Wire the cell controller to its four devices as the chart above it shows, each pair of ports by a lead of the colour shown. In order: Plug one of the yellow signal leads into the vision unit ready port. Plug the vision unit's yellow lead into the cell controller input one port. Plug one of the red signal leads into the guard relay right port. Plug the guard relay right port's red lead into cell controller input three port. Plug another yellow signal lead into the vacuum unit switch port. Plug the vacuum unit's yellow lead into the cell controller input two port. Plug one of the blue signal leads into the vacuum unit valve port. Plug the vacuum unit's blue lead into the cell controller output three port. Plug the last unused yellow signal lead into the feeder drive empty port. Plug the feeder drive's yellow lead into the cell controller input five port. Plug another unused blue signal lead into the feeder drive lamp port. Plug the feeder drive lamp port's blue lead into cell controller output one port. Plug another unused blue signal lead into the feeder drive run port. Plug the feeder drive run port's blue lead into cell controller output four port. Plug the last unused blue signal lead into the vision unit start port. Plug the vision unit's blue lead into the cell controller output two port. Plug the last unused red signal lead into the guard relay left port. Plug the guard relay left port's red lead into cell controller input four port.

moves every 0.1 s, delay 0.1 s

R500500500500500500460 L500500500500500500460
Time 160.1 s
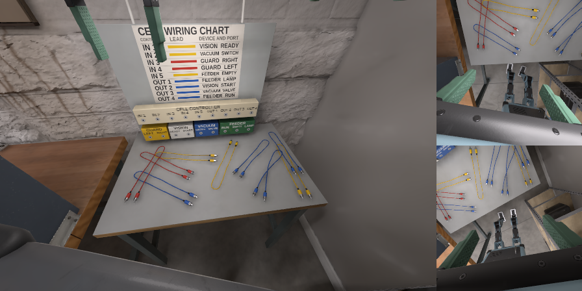C543 R554497329500600499599500485110e569480264 L460517330499600500599501486110e404497290 E509543

R493499500500501503460 L503505497501497500460
R482497500500502509460 L507514492501492499460
R464494500498503517460e498509510 L513527484500485497460
R445490498496505525460e498511514 L521541476497478494460
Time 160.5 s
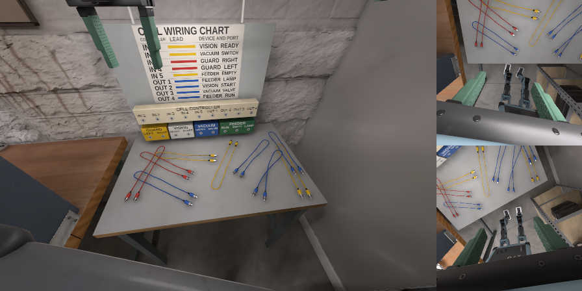C543 R546496329487599499598513482066e569482266 L463523326501600501600499498070e401498289 E509543

R434486496494505529460e495510512 L527547468492473492460
R433482493492505530470e494508509 L530547463487472490460
R434479490489504530500e493508508 L531542460482471489468
R435475487486504530500 L531536459478470489500
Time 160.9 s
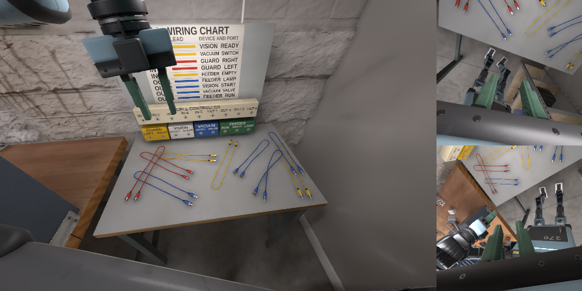C543 R518488326447584490582549471021e566485270 L476543311516598488592489539024e396504290 E509543

R437472485483503529500 L531527461475470490500
R439471484481503528500 L530521465473470492500e495512504
R440469483478503526500 L529514469472471494500e495510503
R441467481474503525500 L529508473472471495500e495510503
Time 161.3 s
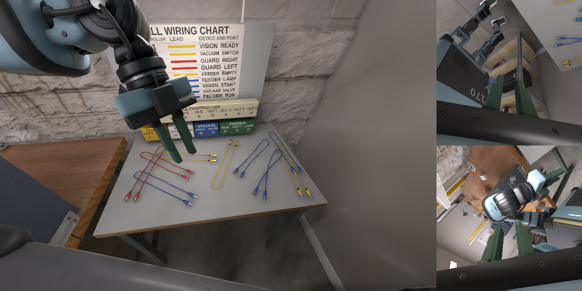C543 R491476319418551475557566451021e564488273 L489552296538586465565502576021e394509292 E509543

R442467481471504523500 L527503478471471496500e497511504
R444469482468504521500 L526500484470472497500e497511504
R448472483466505518500 L526497489470473498500e498510504
R451479485464506514500 L525497494470473499500e499510504
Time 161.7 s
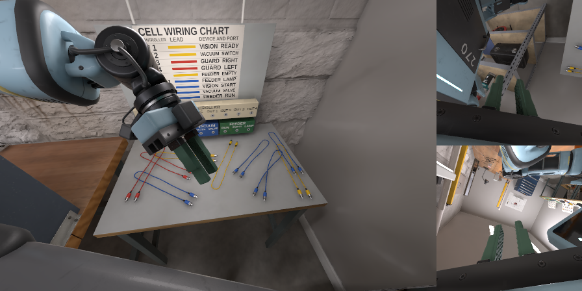C543 R467463311406510466534549420021e562491275 L500553288559565453530537588021e394514294 E509543

R456485487463507511500e504500500 L524494499470473500500e499508503
R461493490463508508500 L523494503469473500500e500508503
R467500493463509505500 L522494509469474501500
R473507497462510504500 L520496513470474502500
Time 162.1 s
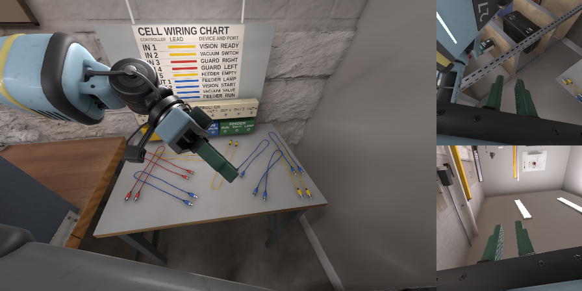C543 R450459306404483480520502402021e564491276 L510551289578544455497574567021e394517295 E509543

R480513501462511503500 L518496517470475502500
R488519505463512502500 L516498520469475502500
R495521509465512503500 L513500523471476502500
R502522513468512503500 L510502523474478502500
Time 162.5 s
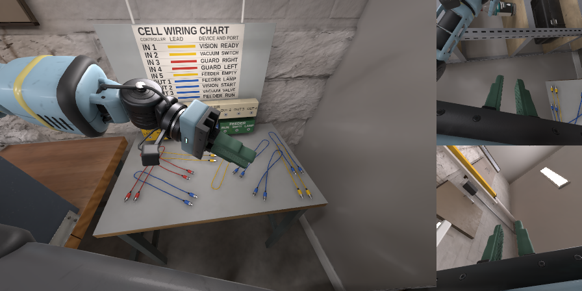C543 R444466307403475509505450413021e569500282 L517550297591530470477594523021e394519296 E509543

R507525516470511503500e496565533 L508503525475479502500e499502501
R514527520469512505500e489573530 L506506528473477502500e500503502
R521529525467515507500 L504509531471476502500e500504502
R527529528466516510500 L501511533470475502500
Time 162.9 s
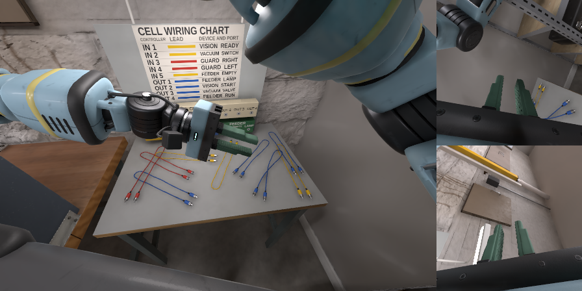C543 R450477314409480537496416445021e566528293 L520552309597524491474593475021e394521297 E509543

R531531530466516512500 L498513533470474502500
R535532531468517514500 L495515534471473502500
R537534533469518516500 L491519534471473502500
R540536533470518517500 L487521533471473501500
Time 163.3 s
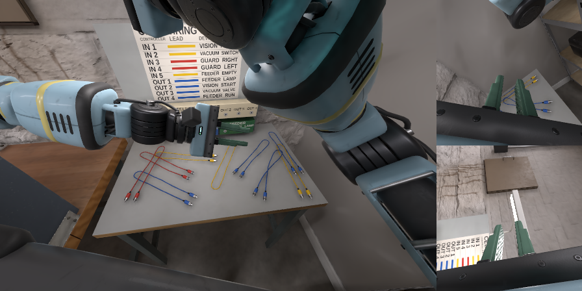C543 R465491327426488566508401491021e564547295 L518559323594529518492571430021e393523297 E509543

R542537532471519518500 L483522532472472501500
R544539531473520519500 L478523530473471502500
R545540530474520521500 L474523528474470502500
R546542528476521521500 L470524525475469501500e496504498
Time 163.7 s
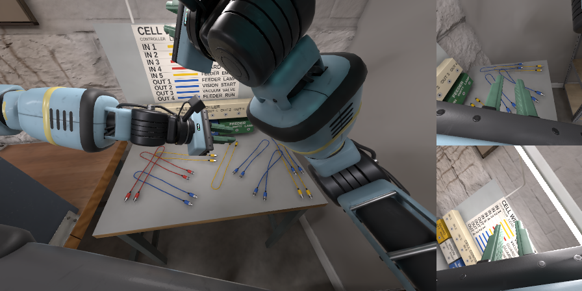C543 R484507341449502586538411525021e564563293 L509568337580543542527537411021e391527297 E509543

R546543526477521521500 L467523523476469501500
R547544523479522521500 L463521519478468502500
R547547521480523522500 L458520515479466502500
R546547518482524521500 L453515511481465502500
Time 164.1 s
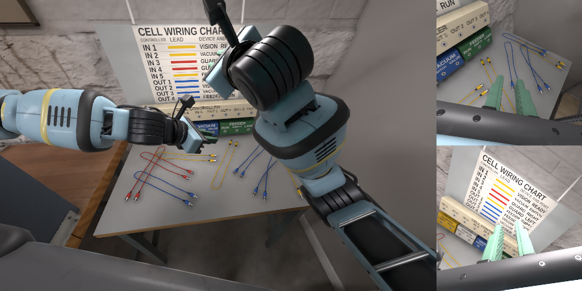C543 R504526351475519595573439532021e563578289 L492578345555561557567509427021e389528296 E509543

R546547515483524520500 L449512507483465502500e493495493
R546548512485525520500 L446505502486464503500e492489491
R546549509486526520500 L446500498488465504500e492490491
R545549505488527518500 L457496497492472503500e495493493
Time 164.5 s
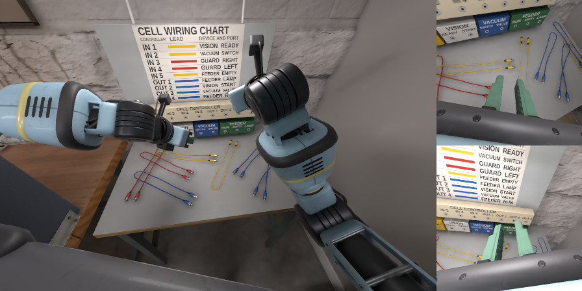C543 R525547356500538593595471511021e562589283 L470581347520576562595499470021e385525292 E509543

R544551502489527517500 L471496497496481502500e496494495
R544549499490528517500 L486496499499491501500e499495497
R542548496491527515500 Le500498500
R531536496494521510500 L500499500500500501500
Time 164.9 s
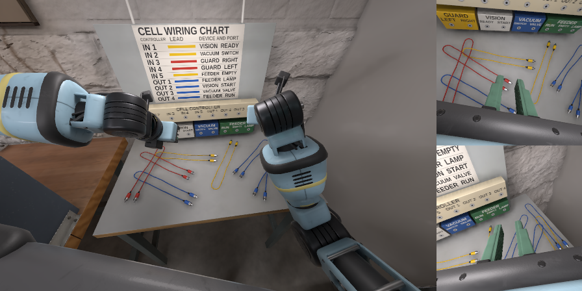C543 R544568356524555580597495475021e561599276 L462580345508578562599499488021e384524290 E509543

R520522496497514506500
R509512498498507503500
hold
hold
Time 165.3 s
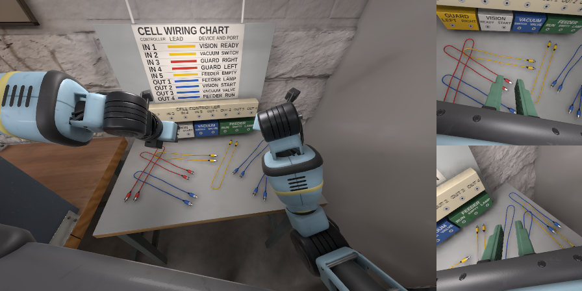C543 R549574355531559575593500462021e561601274 L462580345508578562599500487021e384523291 E509543

hold
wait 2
R500501500 L500502500
R500502500e501497494 L500503500e501499500
R500503500e502493490 Le502494499
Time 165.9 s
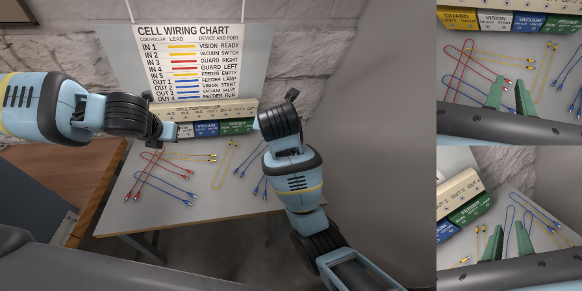C543 R549575356531559575593500462021e561602274 L462581346508578561599500487021e385524291 E509543

Re503489486 Le504488498
Re503488484 L500504500499500500500e505487497
Re503485483 Le506484496
Re503484483 L500501500e506485495
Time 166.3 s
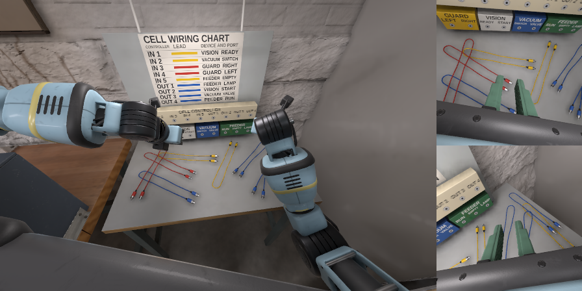C543 R550584363531559575593500462021e563604275 L463590353508578562599500487021e388527297 E509543

R500501499e502484484 Le506486494
Re501486487 L500500500e505488494
R500500500500500500500e501489491 L500499500e504491494
R500500500e501494495 L500500500500500500500e502495496
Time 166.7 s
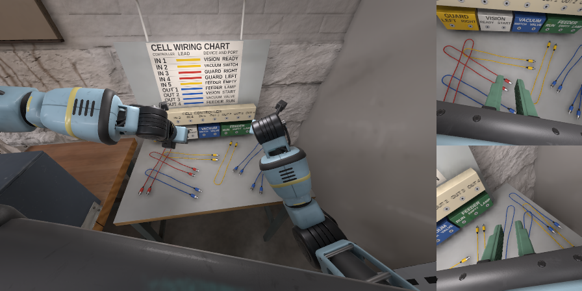C543 R551590372531559575593500462021e565605278 L464596362508579561599500487021e391528303 E509543

R500499500
hold
hold
hold
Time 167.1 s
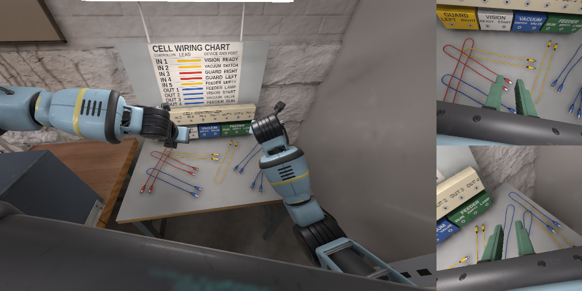C543 R552591373531559575593500462021e566605278 L464597363508579561599500487021e392528304 E509543

hold
R500499500 E496496
E482482
E466468
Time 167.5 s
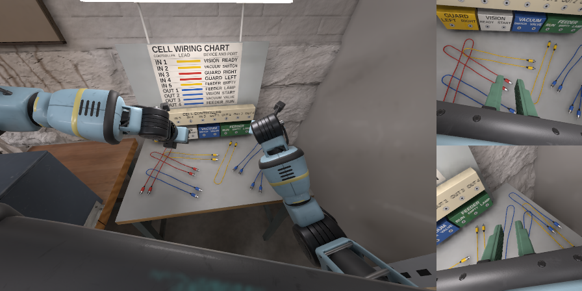C542 R549591374529559575593500464021e565605280 L462597362506579562599500489021e390529301 E508542

E462464
hold
hold
hold
